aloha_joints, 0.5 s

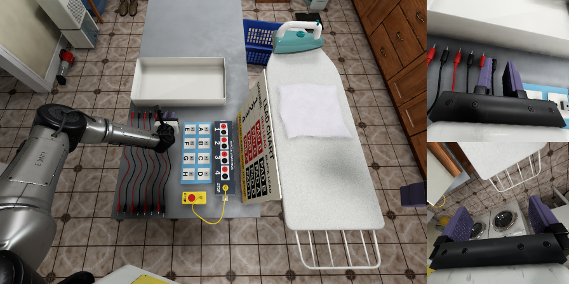R joints -13 116 11 131 108 -71 43, 355 -376 477, 0 0 -100, 0 -100 0, 94. L joints 58 39 -119 81 -15 -62 -47, 560 331 72, 84 27 -47, 31 -95 0, 21. Torso joints 626. Head 17 69. Camera 213 16 849, 34 11 -93, 30 -96 0
[1.015, 0.685, -2.072, 1.421, -0.257, -1.091, -0.819, 0.23, -0.223, 2.030, 0.195, 2.281, 1.889, -1.247, 0.754, 1.00, 0.626, 0.301, 1.201]

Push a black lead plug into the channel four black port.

[0.961, 0.635, -2.063, 1.300, -0.300, -1.055, -0.767, 0.23, -0.223, 2.029, 0.194, 2.281, 1.889, -1.248, 0.753, 1.00, 0.626, 0.303, 1.201]
